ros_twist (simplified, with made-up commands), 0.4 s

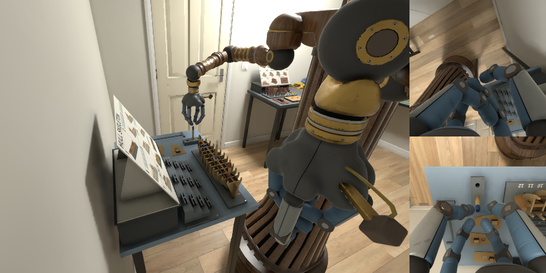R 442 -461 150, 0 1 -100, 70 71 0, 24, tips 0 -22 179, 22 0 179, 0 22 179, -22 0 179. L 580 410 357, -1 0 -100, 94 35 0, 6, tips 0 18 168, -25 0 113, -1 -7 177, 15 0 151. Base. Camera 812 544 645, -36 -80 -49, -92 39 4

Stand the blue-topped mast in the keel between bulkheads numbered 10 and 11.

right_twist: {linear: {x: 0.001, y: -0.002, z: -0.007}, angular: {x: 0.00, y: 0.00, z: 0.00}}
right_gripper: {position: 0.024}
right_thumb: {thumb_x: 0.000, thumb_y: 0.000, thumb_z: 0.000}
right_index: {index_x: 0.000, index_y: 0.000, index_z: 0.000}
right_middle: {middle_x: 0.000, middle_y: 0.000, middle_z: 0.000}
right_ring: {ring_x: 0.000, ring_y: 0.000, ring_z: 0.000}
left_twist: {linear: {x: 0.001, y: 0.000, z: -0.001}, angular: {x: 0.00, y: 0.00, z: 0.00}}
left_gripper: {position: 0.003}
left_thumb: {thumb_x: 0.000, thumb_y: -0.005, thumb_z: -0.004}
left_index: {index_x: 0.000, index_y: 0.000, index_z: 0.000}
left_middle: {middle_x: 0.000, middle_y: 0.000, middle_z: 0.000}
left_ring: {ring_x: 0.000, ring_y: 0.000, ring_z: 0.000}
cmd_vel: {linear: {x: 0.000, y: 0.000}, angular: {z: 0.000}}
